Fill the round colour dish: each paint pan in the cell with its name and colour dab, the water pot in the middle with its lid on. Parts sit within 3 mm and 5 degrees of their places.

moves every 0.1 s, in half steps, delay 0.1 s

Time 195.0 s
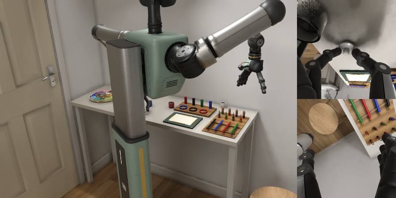C522 R622632594500600500453500588126t500425645i523574647m500574647r477574647e608533525 L479694674526591469572504569017t500518645i523398630m500483647r477398629e417565691

Lt500495500m500505500
Lt500495500m500505500
Lt500501500m500506500
L499494499t500501500
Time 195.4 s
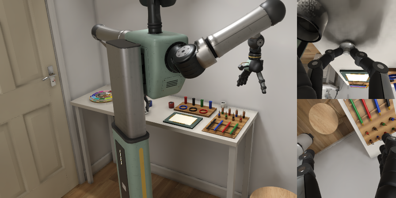C522 R622632594500600500453500588126t500425645i523574647m500574647r477574647e608533525 L479694674526591469572504569012t500516646i523398630m500486647r477398629e417565690

L499480499t500497499m500503499
L511460498500496500500t500492498i500501501m500506497r500503503e478486479
L530442497500488500500t500493498i500503503m500504498r500506505e476490473
L559436500500478500500i500504503m500505498r500506505
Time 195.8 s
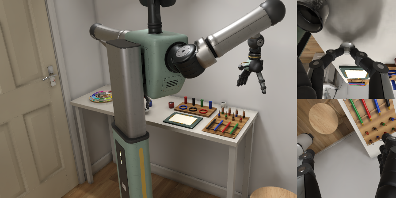C522 R622632594500600500453500588126t500425645i523574647m500574647r477574647e608533525 L482686675527591470569504573011t500515645i523399631m500487647r477400631e413563686

L591440501500470500500i500504503
L614448504499466499500i500503502r500504503
L623458504499464499500i500505503r500504503
L624466503500462500500i500505504m500507497r500504503
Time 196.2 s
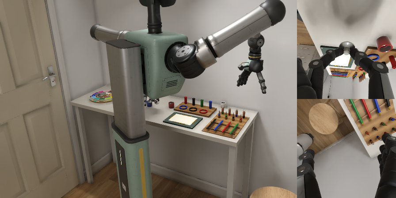C522 R622633594500600500453500588126t500425645i523574647m500574647r477574647e608533525 L505675676534591477549504587011t500515645i523405635m500487647r477405635e418567692

L624474503500462500500
L624482503500462497500
L626488502500462497500t500494498i500502501r500502501
L624494503500462500500m500508497r500503502
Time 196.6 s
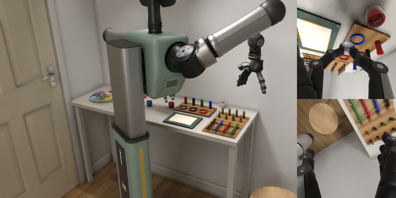C522 R622632594500600500453500588126t500425645i523574647m500574647r477574647e608533525 L532671678539591488523503597010t500515645i523408638m500488647r477408637e437576705

L622496503500462500500i500502501m500507497r500503502
L622498503499462499500t500495498i500503502m500506498r500504502e634530534
L622498503499462499500t500494498m500507497r500502501
L622496503500462500500t500495498i500501501m500506498
